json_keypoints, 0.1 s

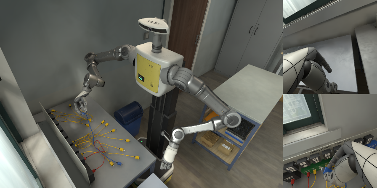R 530 -191 304, 16 63 -76, 82 -52 -26, 4, tips 16 37 134, 17 64 136, 7 49 68, -11 47 60. L 301 369 117, 9 -15 -98, -86 -50 0, 18, tips 15 -27 135, 16 -75 136, 7 -47 80, -11 -43 72. Base. Camera 845 701 1146, -55 -57 -61, -74 67 4
{"right": {"points": [510.5, -267.0, 395.2, 520.1, -185.2, 307.2, 539.6, -197.4, 301.1], "thumb": [16.3, 36.7, 134.2], "index": [16.8, 64.1, 135.6], "middle": [7.1, 49.2, 67.6], "ring": [-10.8, 46.7, 60.4]}, "left": {"points": [290.5, 387.2, 235.5, 284.5, 359.4, 117.4, 317.3, 378.5, 117.3], "thumb": [14.6, -26.7, 134.7], "index": [16.4, -74.5, 135.5], "middle": [6.6, -47.2, 80.3], "ring": [-10.7, -43.4, 71.5]}, "base": [0.0, 0.0, 0.000]}

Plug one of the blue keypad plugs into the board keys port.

{"right": {"points": [497.1, -297.2, 373.2, 525.6, -224.4, 281.6, 540.3, -237.5, 277.9], "thumb": [23.3, 69.7, 119.2], "index": [23.9, 31.0, 119.0], "middle": [7.0, 49.2, 67.8], "ring": [-10.8, 46.1, 60.0]}, "left": {"points": [290.5, 387.1, 235.6, 284.5, 359.5, 117.4, 317.2, 378.5, 117.4], "thumb": [15.0, -26.7, 134.7], "index": [16.2, -74.2, 135.5], "middle": [6.5, -47.4, 80.6], "ring": [-10.6, -43.4, 71.6]}, "base": [0.1, 0.0, 0.000]}
